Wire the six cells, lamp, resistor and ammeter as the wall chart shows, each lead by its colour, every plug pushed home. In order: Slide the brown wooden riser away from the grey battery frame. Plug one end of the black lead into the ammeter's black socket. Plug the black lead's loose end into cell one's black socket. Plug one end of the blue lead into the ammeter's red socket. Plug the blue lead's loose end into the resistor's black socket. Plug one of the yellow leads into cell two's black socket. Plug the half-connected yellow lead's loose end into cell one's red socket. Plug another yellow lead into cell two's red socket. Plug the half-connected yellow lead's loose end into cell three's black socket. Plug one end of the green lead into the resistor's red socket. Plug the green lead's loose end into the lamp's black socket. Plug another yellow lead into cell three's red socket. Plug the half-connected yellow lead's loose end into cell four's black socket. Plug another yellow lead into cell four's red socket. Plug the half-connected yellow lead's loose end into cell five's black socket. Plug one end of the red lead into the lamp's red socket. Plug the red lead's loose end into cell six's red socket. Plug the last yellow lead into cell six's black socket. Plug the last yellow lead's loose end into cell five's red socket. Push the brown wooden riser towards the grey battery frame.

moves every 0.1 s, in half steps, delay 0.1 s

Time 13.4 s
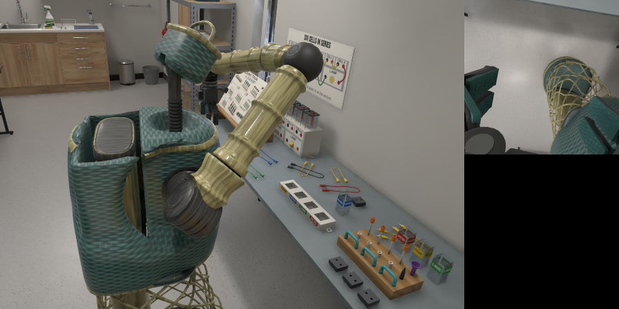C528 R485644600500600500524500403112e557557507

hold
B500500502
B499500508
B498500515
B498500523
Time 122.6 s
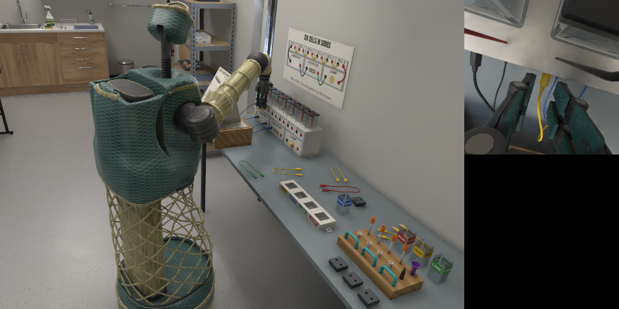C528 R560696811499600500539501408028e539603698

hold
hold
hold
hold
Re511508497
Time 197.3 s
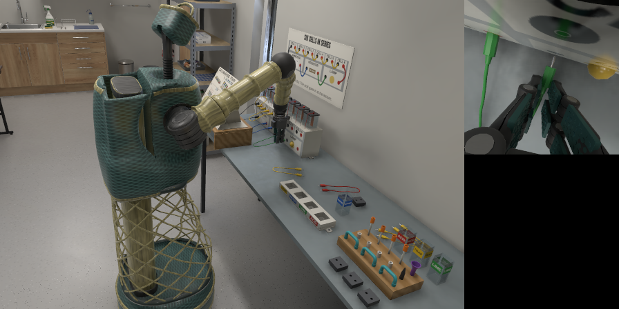C528 R586726737509600503538500408012e563592643

R516500506e504510501
R520498508e504508501
R519498506e504508501
R520498508e504510501
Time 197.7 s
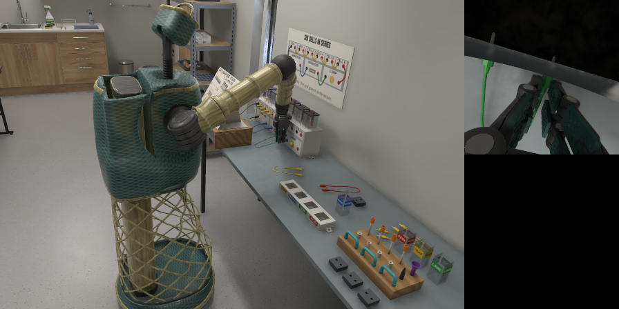C528 R588726738508600503538500408012e564594643

R519500506e501506501
R514500502e500500500
R507498501e500496497
R501498499e499494499
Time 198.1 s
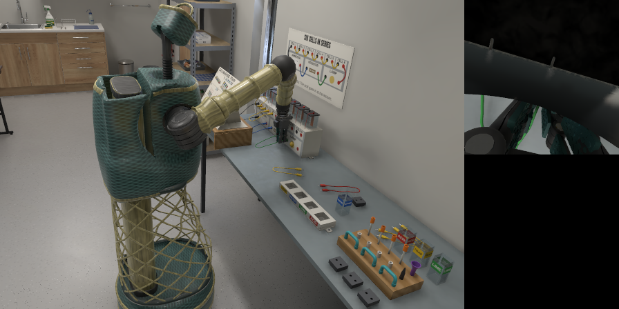C528 R590726739508600503539500408012e565595643

Re500496497
hold
hold
R500498500
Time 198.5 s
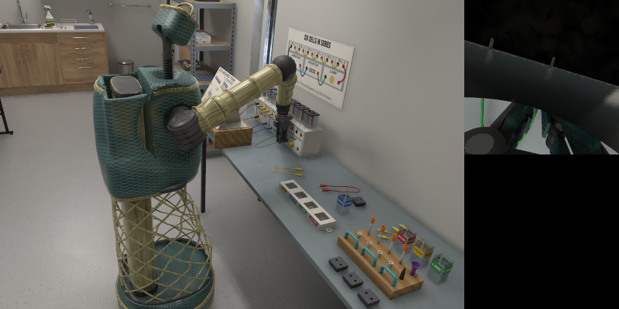C528 R590726739509600503539500408012e565595643

R500498500500500500516
hold
hold
hold
hold
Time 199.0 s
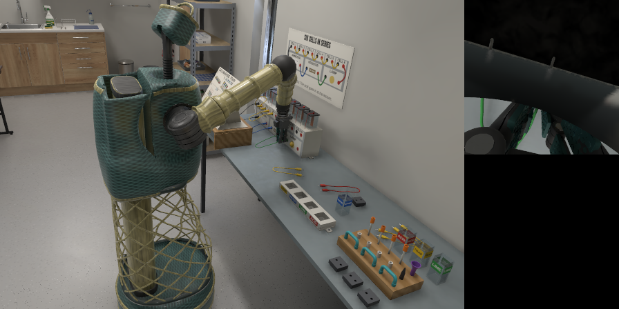C528 R590726739509600503539500408012e565595643

hold
hold
hold
R499496499
R494480497
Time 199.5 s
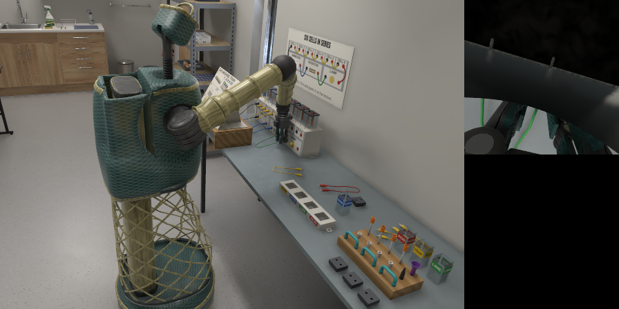C528 R590726739509600503539500408028e565595643

R488462495500502500504
R490454493
R492458490500502503500
R498472482500504503500
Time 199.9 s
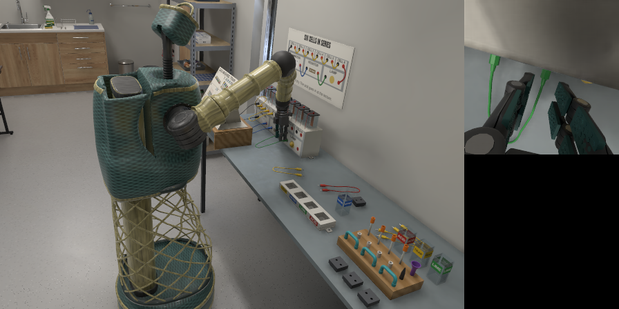C528 R588719738509600504538500407032e563589641

R507484469500508500500
R513488444499510501500e508474459
R518492421499514501500e514472443
R524494403499516501500
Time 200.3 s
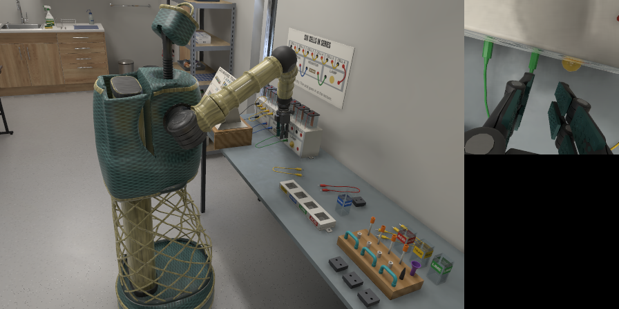C528 R589714730508600503533500405032e563583635

R525496395499518504500
R525498395499518504500e514470429
R526500394499518501500e514474429
R528500393499518501500
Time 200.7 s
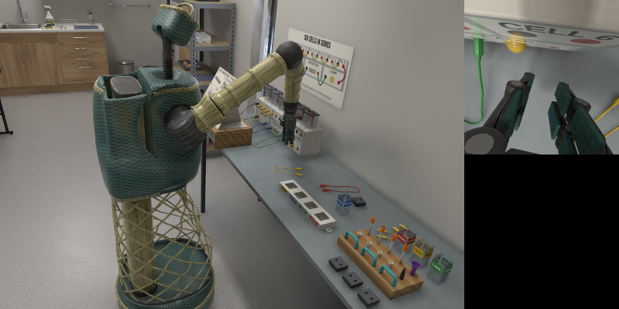C528 R595714708506600502520501402032e566576620

R525502393499518504500
R523504397499516504500e508484432
R524508403499516501500e508488434
R520514416499514501500
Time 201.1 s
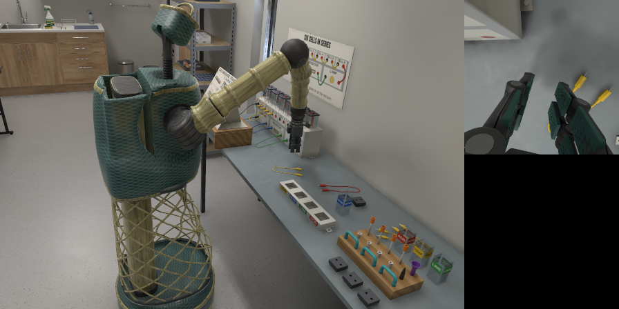C528 R601714684505600501506501400032e568571604

R515518433499512501500
R508522461
R505522483497502500500
R501514493
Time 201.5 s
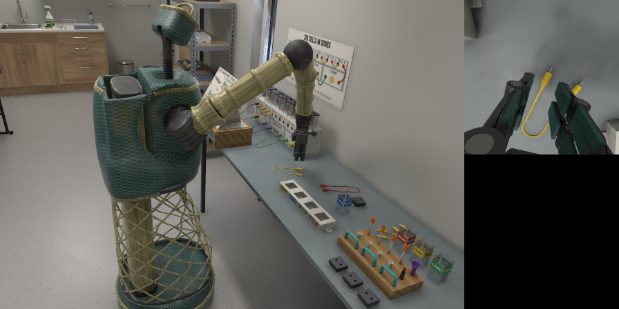C528 R604718669504600501498501400032e570570595

hold
R500498500
R500498503
R500500503
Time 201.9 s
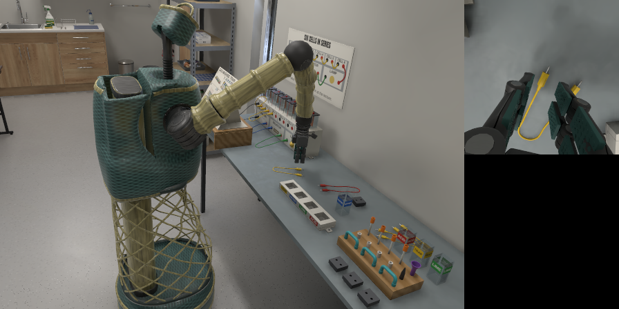C528 R605720668504600500498500400032e570571596

hold
R499500501
hold
hold
hold
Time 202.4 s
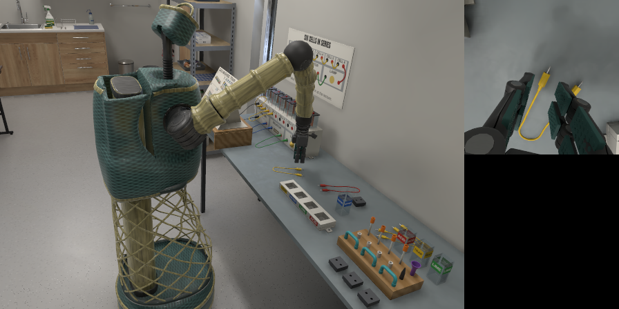C528 R605720668504600500498500400032e570571597

R494514500500506500500
R490530499501512501500e505512515
R489540501501514501500e507518522
R489542501500514500500e506518529
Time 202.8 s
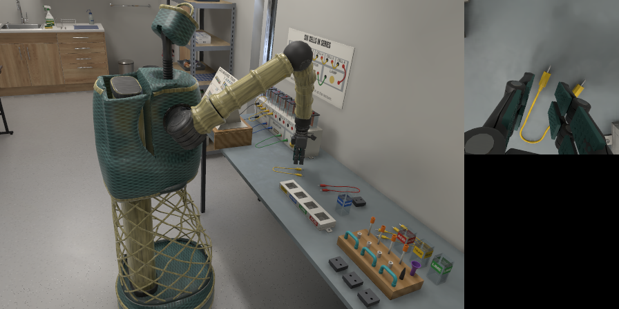C528 R604723668504600500493500400032e570572599

R492538500500510500500
R496530499
R499528499500502500500
R499526499
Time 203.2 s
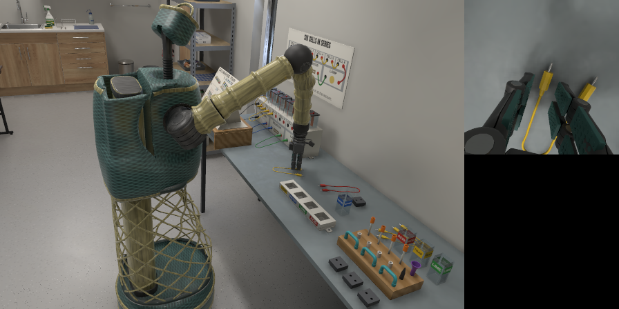C528 R602732668503600500486500401032e572576604

R499514501
R499506501500500500467
hold
R499506501501500499500
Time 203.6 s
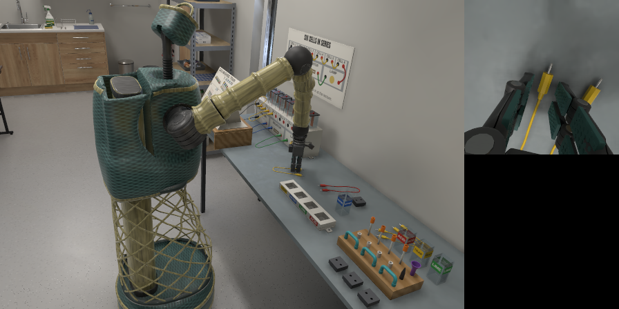C528 R602734668503600499486500401032e573578605

hold
hold
hold
R499478501
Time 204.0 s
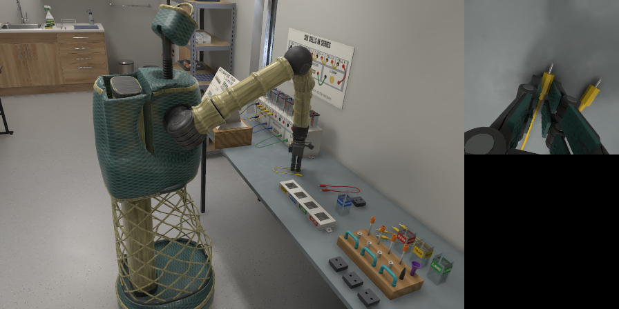C528 R602734668503600499486500401012e572578606

R499448501e485466475
R497422500e480456460
R494410497e477452454
R497398497500498500500e472448448
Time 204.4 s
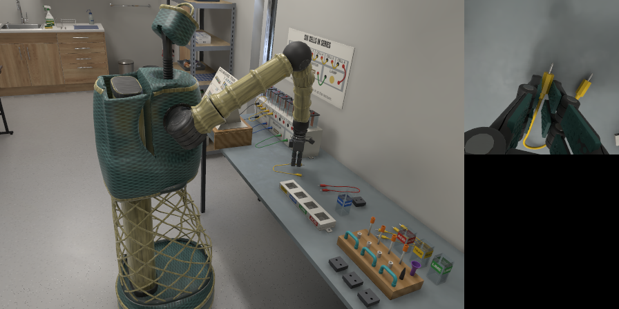C528 R601724668504600500485501401012e569571601

R500386500500494500500e469446439
R500382500499488501500e470452438
R499386501499478501500e473462438
R499394501499468501500e480474436
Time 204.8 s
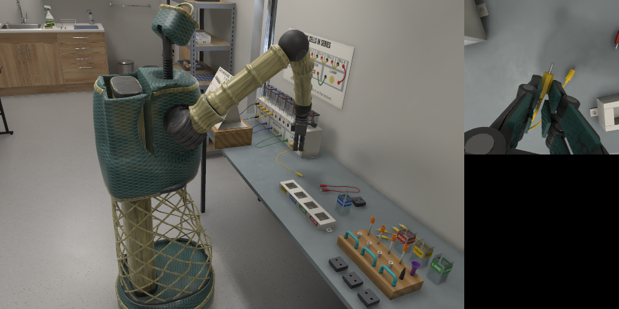C528 R601700668504600500490501400012e562559588

R497402503500460500500e487484437
R497412506500450500500
R496424504500444500500
R497434506500440500500
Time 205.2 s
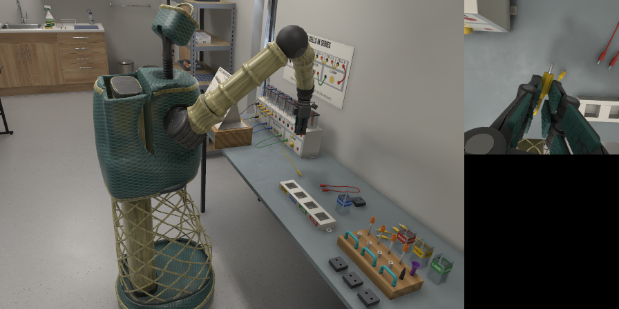C528 R600678668504600501520500402012e559555575

R496442504500438500500e512516454
R495446506500436500500e515520457
R493448507500438500500e513518465
R488454510500438500500e512516475
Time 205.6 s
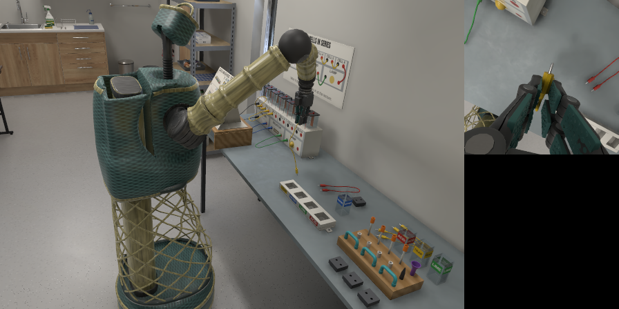C528 R599664669503600502563500422012e560557564

R484464515500442500500e511516485
R484478515500456500500e510514495
R485492513500470500500
R489498509500484500500
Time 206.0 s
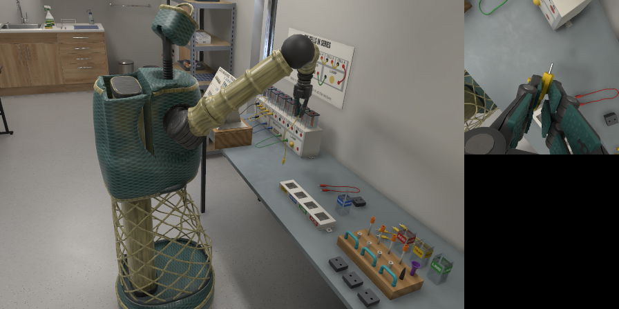C528 R596656672501600503589500455012e562560560

hold
hold
hold
hold
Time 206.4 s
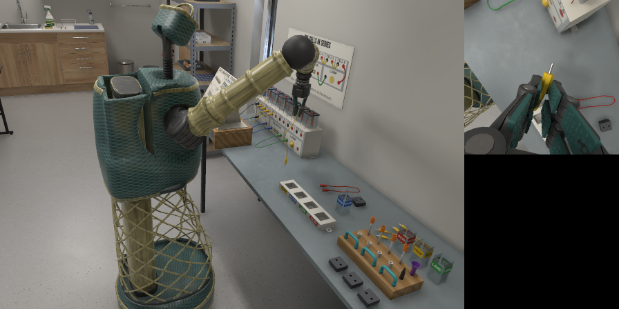C528 R595656673501600503592500462012e563561561

hold
B500500506
B500500519
B500500536
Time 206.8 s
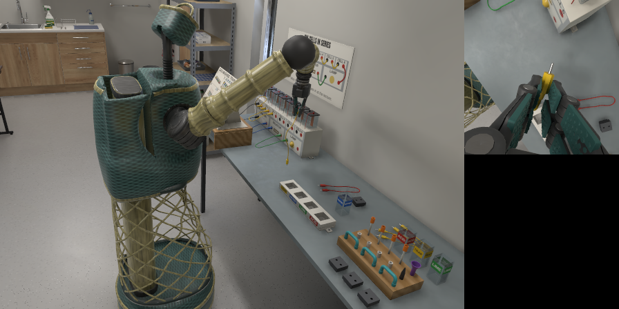C528 R595656674501600503593500462012e563561561

R499500507 B500500550
B500500560
R497500503 B500500564
B500500562
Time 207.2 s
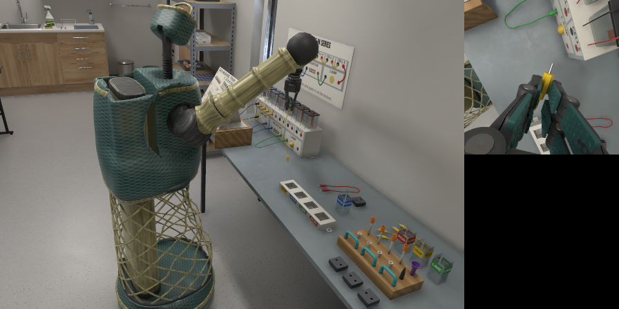C528 R585656698501600503597500476012e570561582

B500500556
B500500544
B500500529
R501498496 B500500512
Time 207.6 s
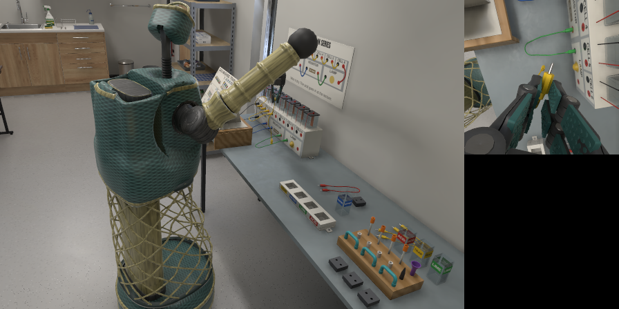C528 R570656724500600503600500492012e575561607

R503498494
hold
hold
hold
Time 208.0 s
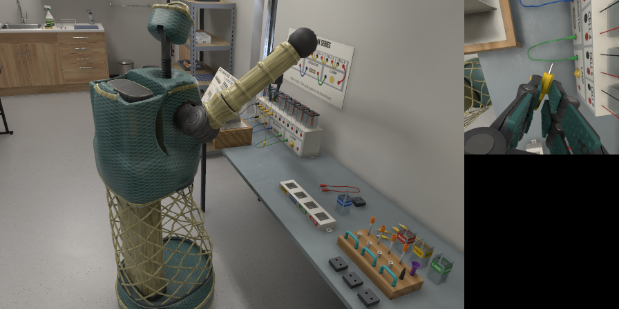C528 R568656726500600504600500494012e575561609

hold
hold
hold
hold
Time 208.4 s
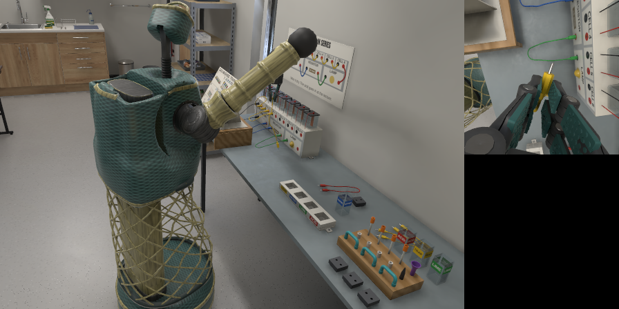C528 R568656726500600503600500494012e575561609

R499498501
R499486501
R497478503500498500500
R496500507
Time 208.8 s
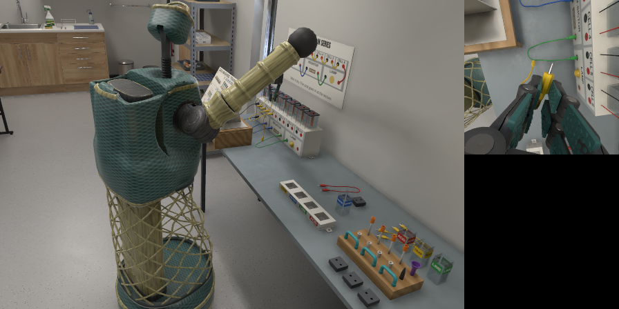C528 R568655726500600503600500494012e575560609

R498532511
R501554517500502500500e510518528
R501558520500504500500e510520534
R498554526500512500500e502516542
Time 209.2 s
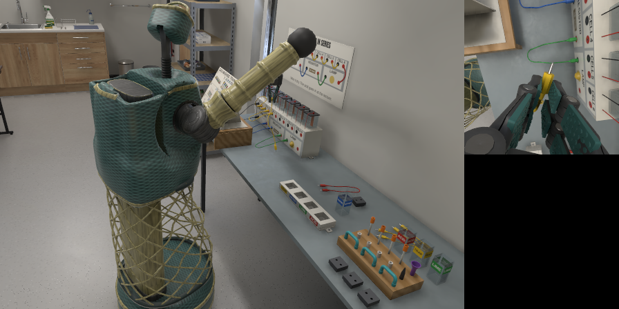C528 R568660728500600503600500495012e575562613

R496544537500522500500e492508550
R494534551500532500500e484502562
R494528560501542499500e475498569
R493526564501546499500e469500572
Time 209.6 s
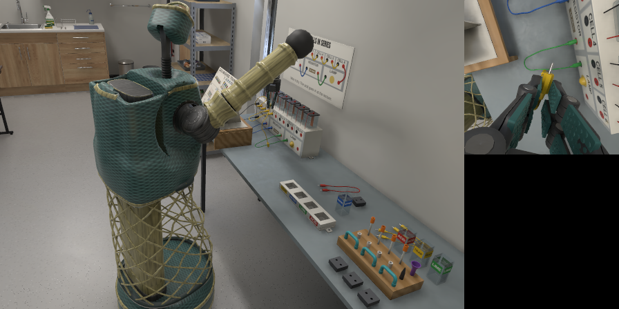C528 R567670737500600503598500479012e574564624

R493524564500548500500e467504575
R493526564500548500500e467504575
R494530563500548500500e468508574
R496536561501548499500e467514572
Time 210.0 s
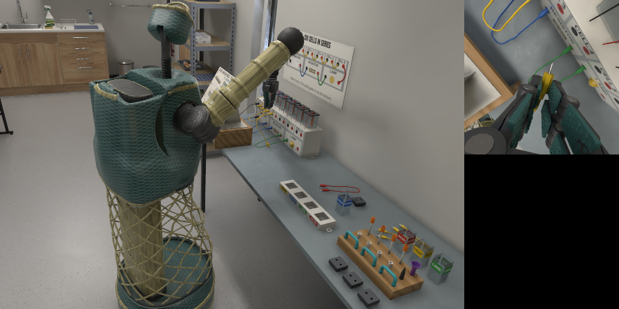C528 R566676751501600502584500445012e567565641

R497544557501548499500e468520571
R498552555501548499500e471524571
R501560550501546499500e472528569
R503560541501538499500e477530558
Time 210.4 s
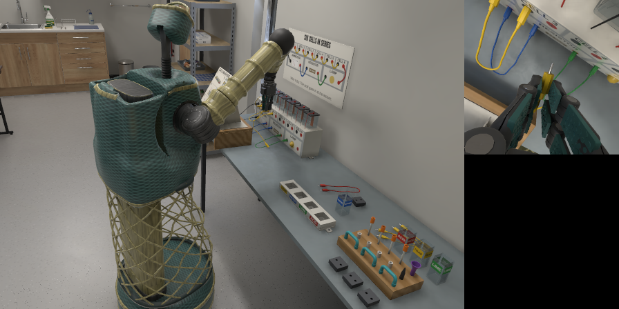C528 R565686764503600502558500418012e560570658

R508556529501528499500e488532543
R512548516501516499500
R512542508
R507522504
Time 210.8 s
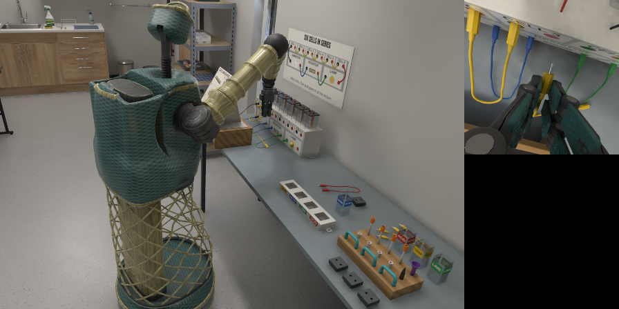C528 R567699771504600501538500408012e557577668

hold
hold
hold
hold
